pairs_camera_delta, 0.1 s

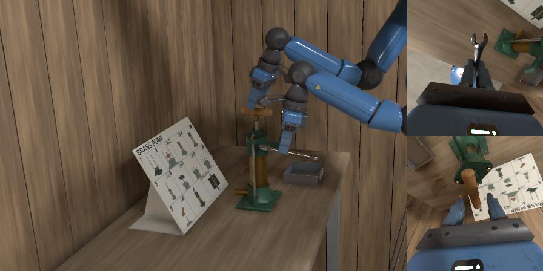R 170 -106 1675, -26 85 46, -55 26 -79, 52. L 228 36 1469, -17 91 38, 12 -36 93, 13. Base. Camera 1497, -6 -96 -27

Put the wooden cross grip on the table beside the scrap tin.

R: position x=+2 y=+21 z=+6 rotation rx=+0.0 ry=-0.1 rz=+0.0 | L: position x=+0 y=+0 z=+0 grip=-13 | base forward=+0 left=+0 turn_left=+0.0
